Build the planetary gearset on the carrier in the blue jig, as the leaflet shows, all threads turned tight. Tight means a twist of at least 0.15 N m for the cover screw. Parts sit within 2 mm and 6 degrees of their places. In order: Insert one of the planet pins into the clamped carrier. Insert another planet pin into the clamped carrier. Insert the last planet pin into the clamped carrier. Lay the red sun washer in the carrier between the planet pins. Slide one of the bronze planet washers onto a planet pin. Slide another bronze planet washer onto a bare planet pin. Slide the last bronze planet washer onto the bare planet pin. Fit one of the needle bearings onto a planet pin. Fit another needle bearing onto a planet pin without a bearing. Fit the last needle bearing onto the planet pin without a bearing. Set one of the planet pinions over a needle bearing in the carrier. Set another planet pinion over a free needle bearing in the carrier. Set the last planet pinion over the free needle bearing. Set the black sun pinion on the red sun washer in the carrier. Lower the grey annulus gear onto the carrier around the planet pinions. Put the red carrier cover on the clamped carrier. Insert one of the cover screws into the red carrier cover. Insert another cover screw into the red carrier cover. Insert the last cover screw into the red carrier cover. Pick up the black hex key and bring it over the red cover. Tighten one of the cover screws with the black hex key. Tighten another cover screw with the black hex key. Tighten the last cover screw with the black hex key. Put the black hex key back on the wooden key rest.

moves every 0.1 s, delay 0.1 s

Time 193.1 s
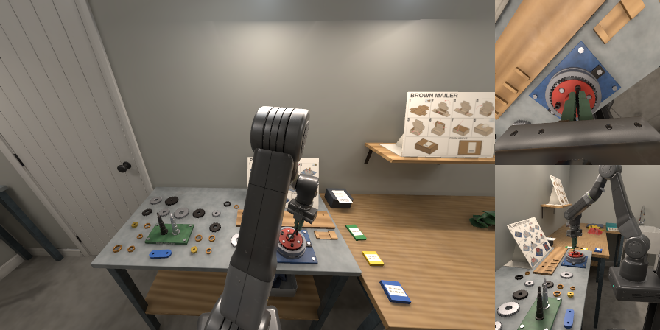C529 R556658379497600496576500435005e517532332

R500503499
hold
R499501499500504500500
R499501499500507500500
R499501499500508500500
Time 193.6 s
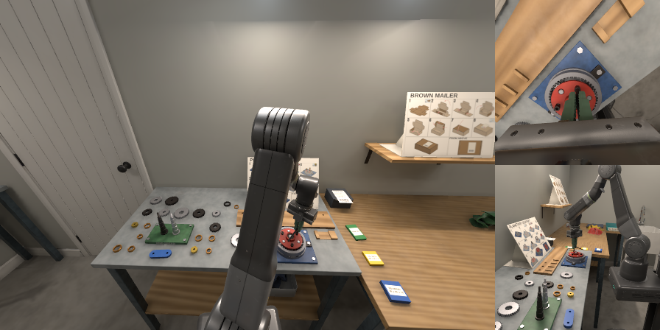C529 R557659378496600497573500432005e518532332

R499501499500507500500
R499501499500504500500
R499501499
hold
hold
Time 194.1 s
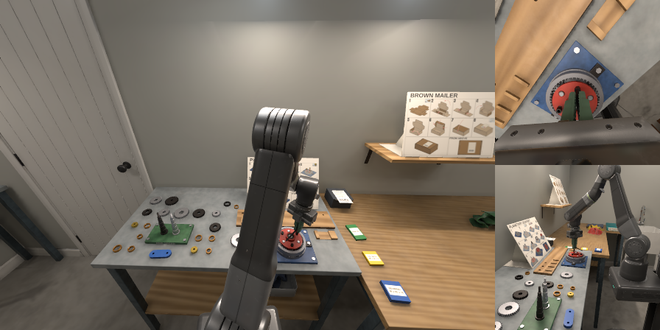C529 R557660378496600497568500427005e518532333

hold
R500500499500500500511
hold
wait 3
R499499499
R499492499
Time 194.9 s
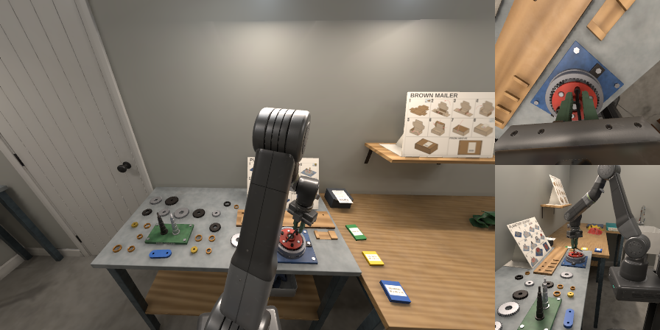C529 R557660378496600497568500427016e518533333

R499481498
R498481489501500499484
R496490474502500497500
R495505472503500497500
R497520483502500498500
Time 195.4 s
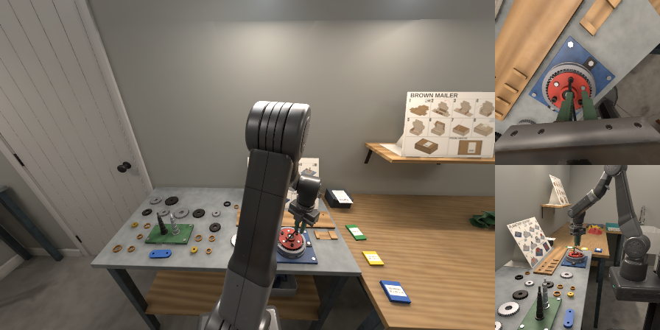C529 R556654372499600499568500427004e515528326

R491522501500501499500
R477512518
R476502530500501500500
R491499538500502500500
R512499536
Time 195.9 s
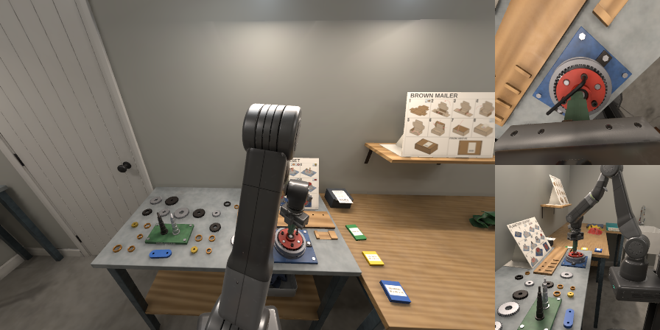C529 R549661379500600500567500426000e513530331

R531500526501501500500
R539500506501502500500
R537499484
R524498468500501500500
R505499459500502500500
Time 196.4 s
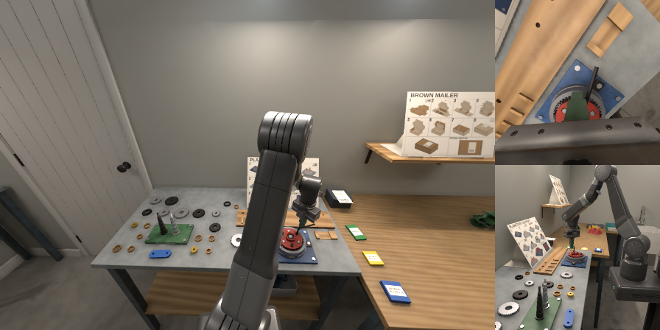C529 R565661383500600500565500424000e521535336

R484499462
R467499474500501499500
R460499494500502499500
R462500516
R476500531500501500500
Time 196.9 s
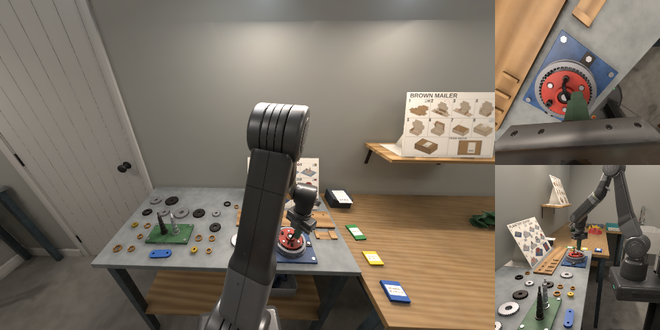C529 R552661372500600500562500422000e516529328

R495500540500501501500
R516500536500502501500
R533500523
R539499502500501500500
R536499481501502500500
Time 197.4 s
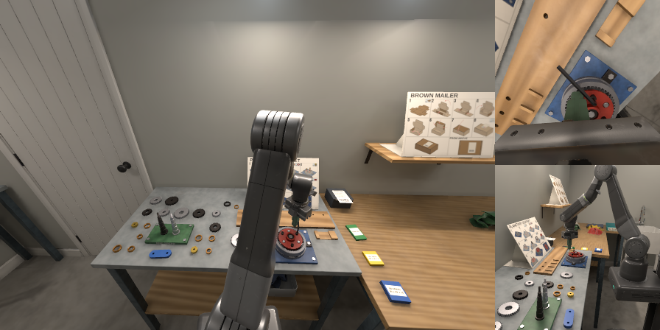C529 R558661387500600499560500420000e517535337

R522499466
R502499459500501499500
R481499464499501499500
R465499477500502500500
R459499497500502500500
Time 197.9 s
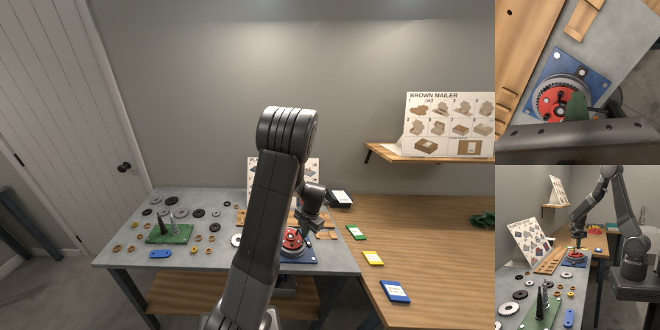C529 R560661371500600500558500418000e520531330

R463499518
R478500533500501500500
R499500540500502500500
R519500535
R535500520500501501500
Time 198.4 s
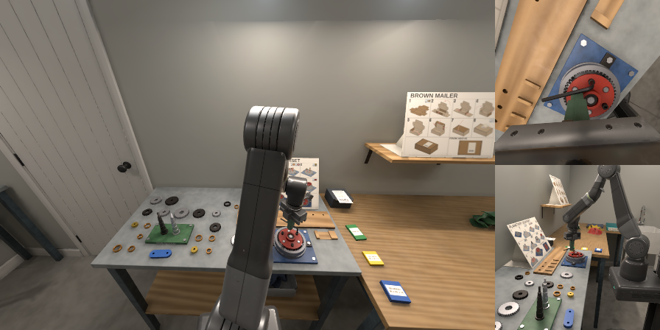C529 R550661384500600500555499417000e513532334

R540499499500502500500
R535499478501502500500
R518499464501501500500
R498499458500501499500
R478498466500502499500
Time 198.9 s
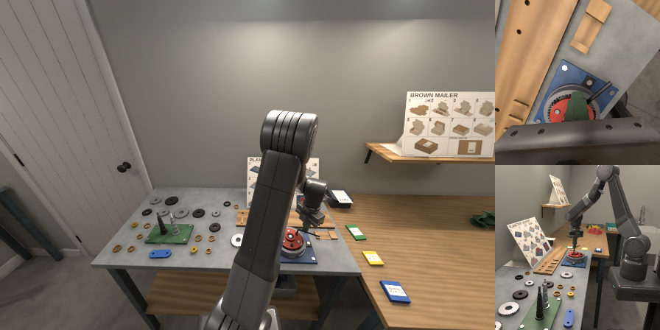C529 R565661377499600500553500415000e522534334

R463499481
R460500501499501500500
R465500521499502500500
R481500534
R502499540500501500500
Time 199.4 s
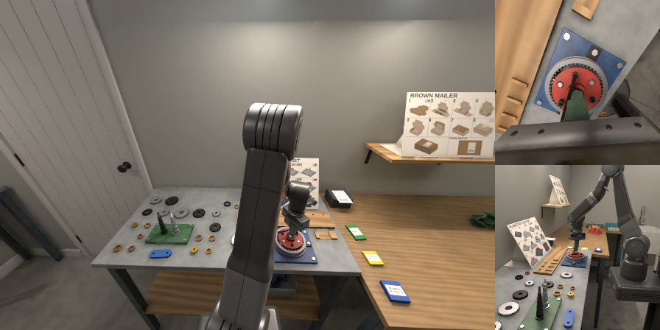C529 R549661376500600499550499414000e513530330

R522499533501502501500
R536500517
R539500496500501500500
R533499475
R516498463
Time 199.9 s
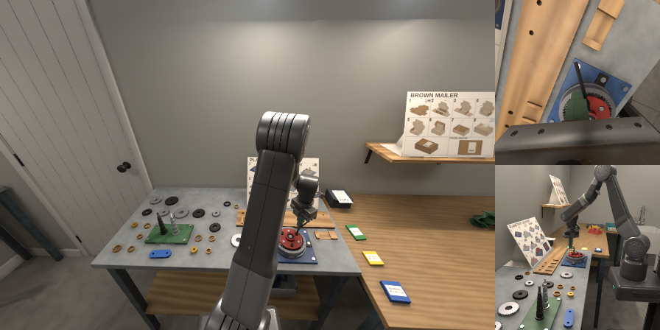C529 R565661382500600499548499412000e522535336

R495499459
R475499467
R462499483
R462499498500500500500
R474500506
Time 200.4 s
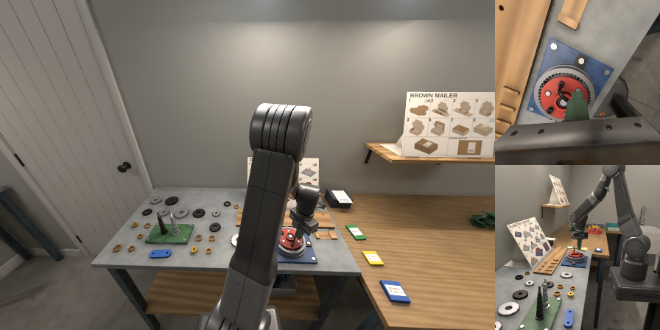C529 R554661370500600500548500412000e517530328

R486500507
hold
hold
hold
R500488501
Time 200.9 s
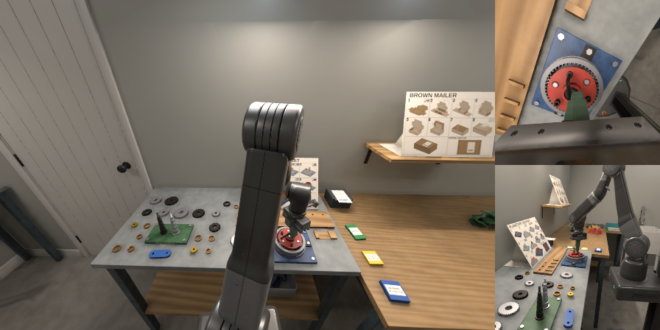C529 R550661372501600500548499412000e513529328

R505478503500501501518
R513485512501502501500
R518502519500503500500
R513514515
R504516505
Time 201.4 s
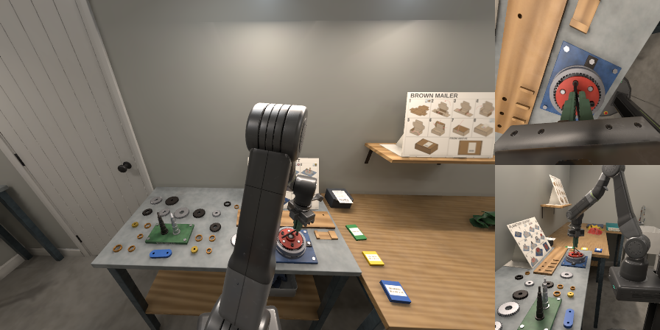C529 R556657378500600499545499411016e515530328

R500510499501500500500
hold
hold
R499499499500500500482
hold
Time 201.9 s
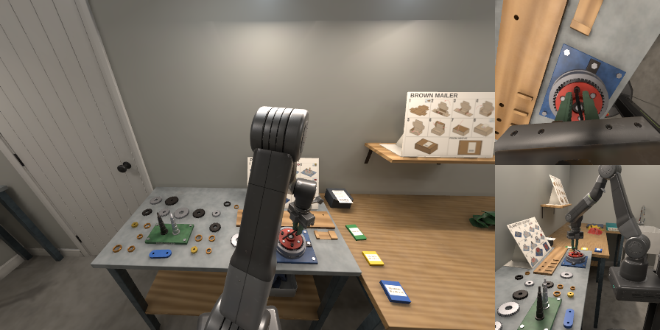C529 R556661378500600500545500411018e517532332

hold
hold
hold
hold
R498487499500499500500
R496477499500495500500
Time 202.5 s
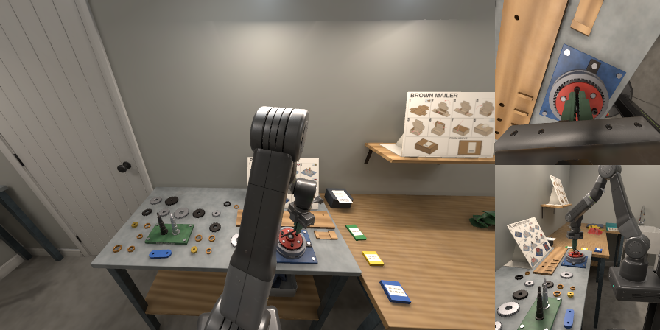C529 R556661378500600500546500411005e517532332

R488479499499484500500
R482489500498474501500
R479496501498469501500
R478499500499468501500
R478500499499468502500
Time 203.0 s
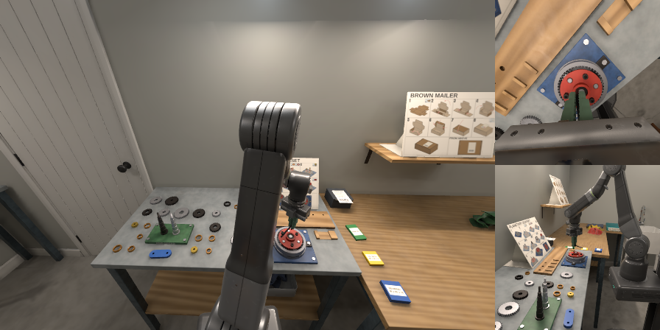C529 R548653378500600497577498437005e512529327

R480501499499470502500
R485507500499478501500
R491512500499486501500
R496509499
hold
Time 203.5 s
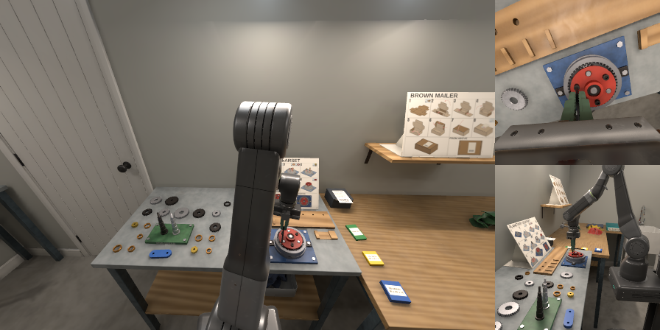C529 R541657378499600495597500474005e509529329

R499500499
hold
hold
R500502499500499500500
R500504500501499499500
R500503500
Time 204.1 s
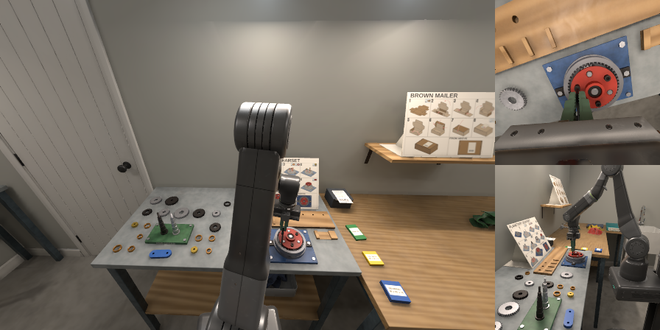C529 R541658378499600495597500475005e509529330

R499501499500501500500
R499500499500504500500
R499499499500507500500
R499499499500508500500
R499499499500507500500
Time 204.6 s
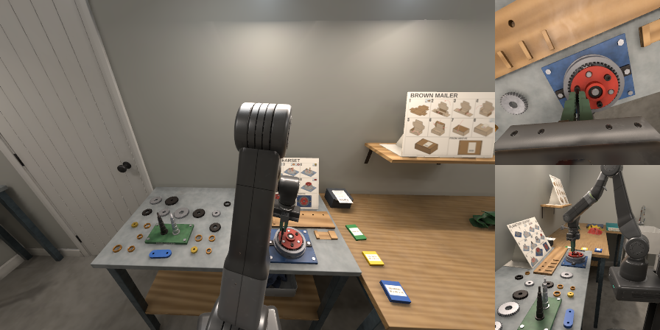C529 R540659378499600495594500466005e509530331

R499501499
R500502499
hold
hold
hold
hold
R499500499500500500511
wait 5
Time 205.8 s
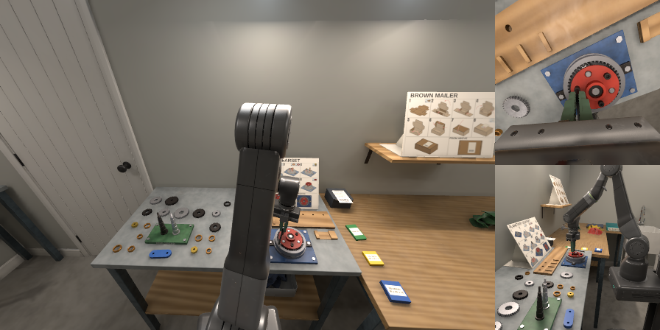C529 R540660378499600495593500463005e509530331

hold
hold
R500497499
R500487499
R501479496501501500484
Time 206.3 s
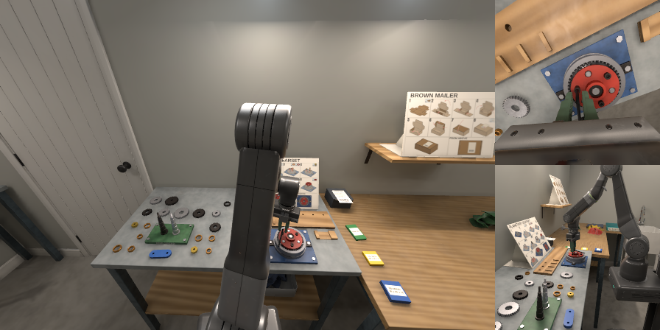C529 R540659378499600495593500463016e509530331

R505485483503500499500
R508498472504500498500
R506513477503500499500
R500523490
R482518503500501499500
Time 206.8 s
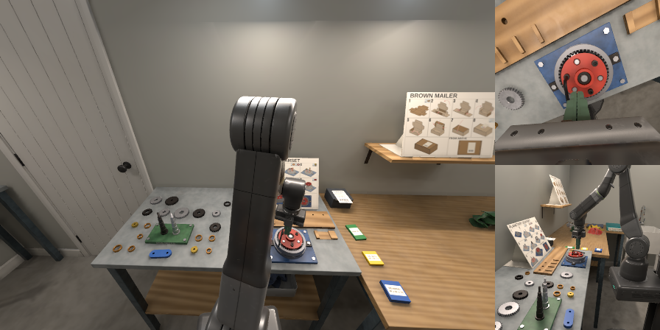C529 R543658370500600500593500463000e509527325

R466506511
R469499524500501500500
R484499536
R506500539500502501500
R525500532
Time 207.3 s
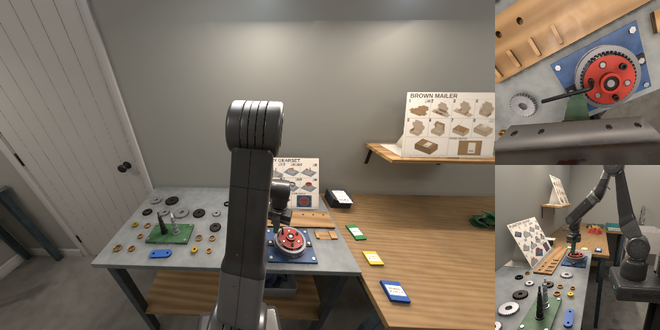C529 R532661380501600500592499462000e505529330

R538499512501502500500
R540499492
R529499472500501500500
R513499461500502500500
R491499461
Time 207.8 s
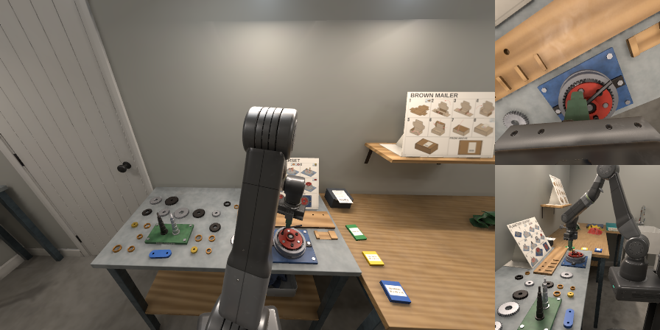C529 R549661380499600500591501458000e513531331

R472499469500501499500
R461500488500501499500
R460500507500502500500
R471500526
R487499538500502500500
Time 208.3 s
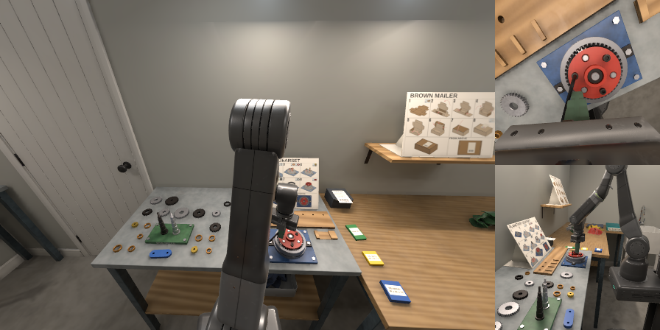C529 R535661372500600500590500456000e506527326

R509500538
R528500529500501500500
R539499510500502501500
R539499489
R527499470501501500500
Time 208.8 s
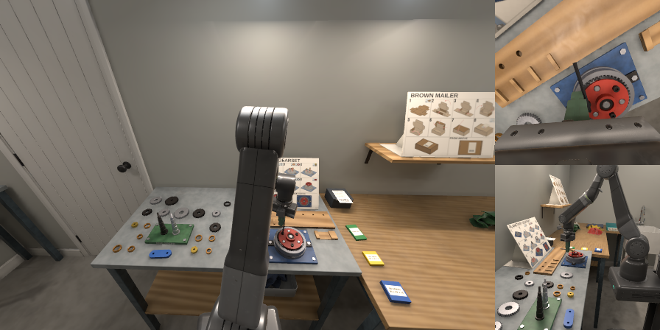C529 R544661387500600500588500453000e512533335

R510499460501502499500
R487499461
R470499471500501499500
R460499491499501500500
R460500511499502500500
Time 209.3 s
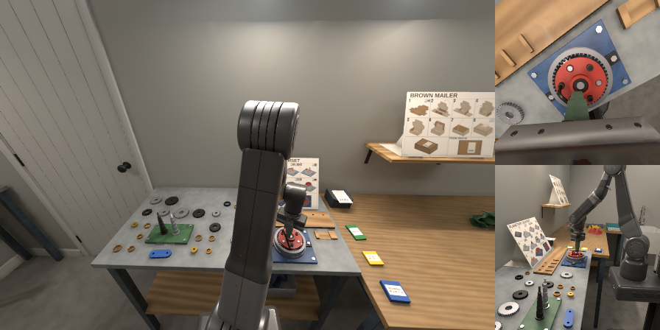C529 R543661371500600501587500451000e510528326

R473500529
R491500539500501501500
R513500537500502501500
R531500527
R539499506501501500500
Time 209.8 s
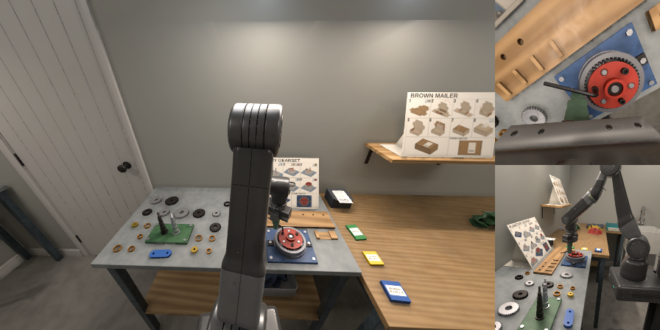C529 R534661385500600500585500448000e506531333

R538499486501502500500
R524499468
R507499459500501499500
R485499462500502499500
R467499473
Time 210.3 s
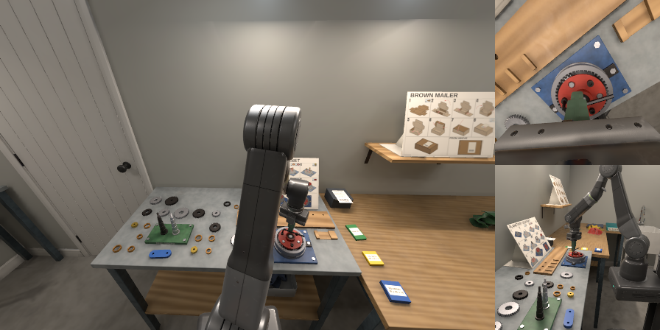C529 R549661376500600500584500446000e513530330

R459500494500501500500
R462500514500501500500
R476500531499502500500
R494499540
R516500536500502501500
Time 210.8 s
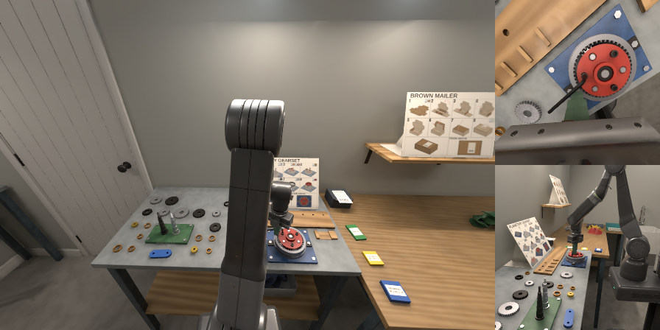C529 R532661377501600500582499443000e505528329

R533500524
R540499502
R537499483
R521499466
R503499458
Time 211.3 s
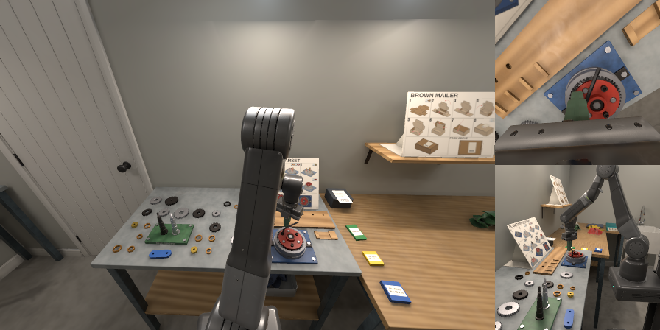C529 R547661384500600500581500442000e513532334

R481499464
R467500475
R469500488
R479499498
R488500501
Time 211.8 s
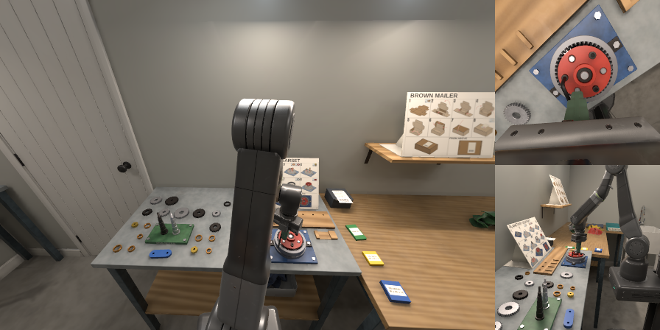C529 R539661370500600501581500442000e508527325

hold
hold
hold
hold
R497485498498500498500
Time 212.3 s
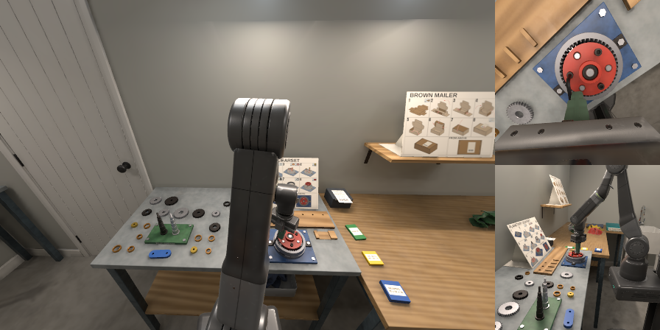C529 R537661370501600500581499442000e506527325

R498473497495501494520
R496480500488501484500
R493495505481502474500
R490503509478502469500
R490503508478502468500
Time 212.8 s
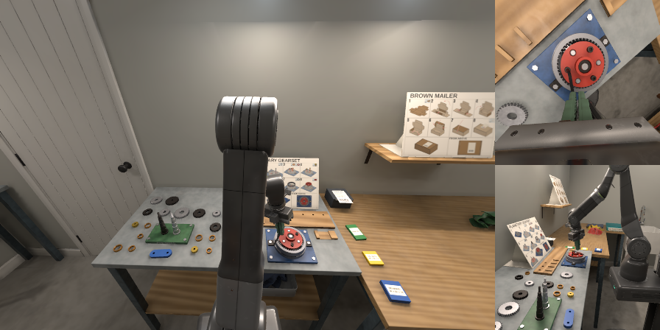C529 R536654371524596483577471443015e500527327

R490502507479502468500
R491502506480502470500
R497505501485501477500
R506508495490500485500
R512508490495500493500
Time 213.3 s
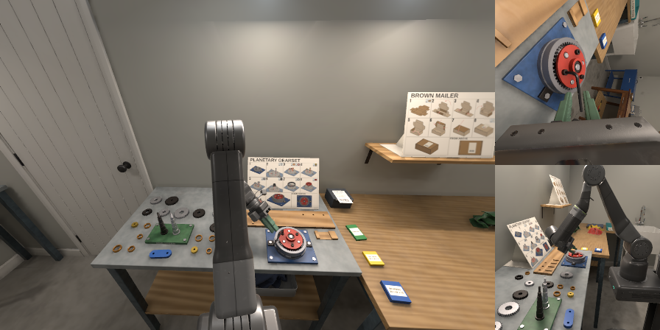C529 R531656374567557452543418462020e486545354

R512508489499500498480
R508505493
R503502497500500500500
hold
hold
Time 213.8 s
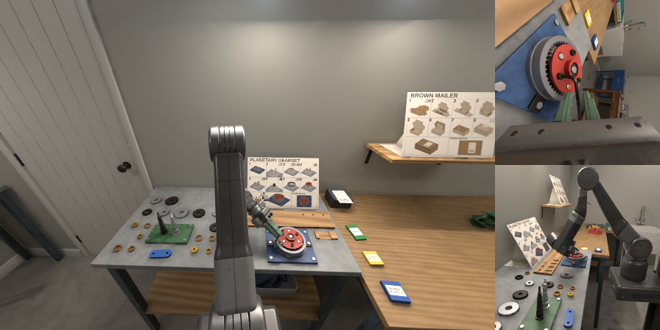C529 R536659370571550450537413466007e487549359

hold
hold
hold
R499487500
R501473500502501500500
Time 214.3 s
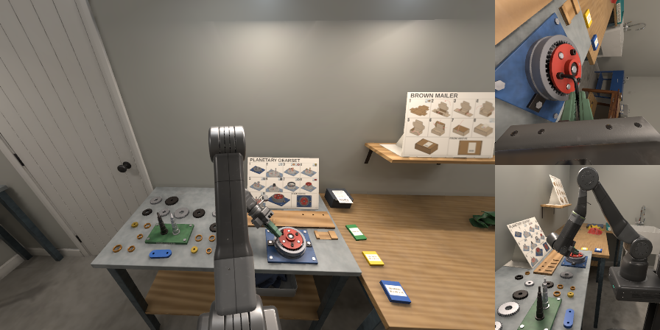C529 R536659370571550450538413467006e487549359

R508464501509503504500
R518466502515505509500
R527479504520507513500
R531493506524509516500
R532499507525511518500
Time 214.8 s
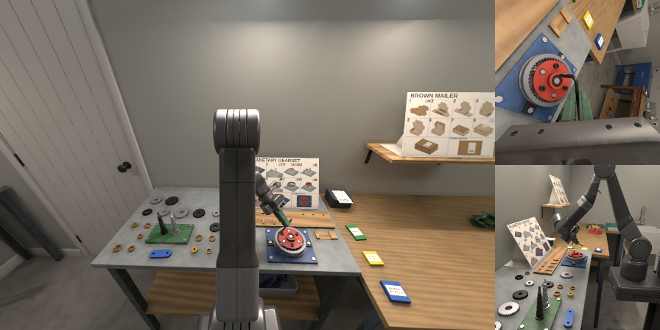C529 R545645372557571459546431443005e495534341

R533499507525512519500
R534499508524513519500
R534500509524515518500
R536502509524516517500
R539503509525516516500
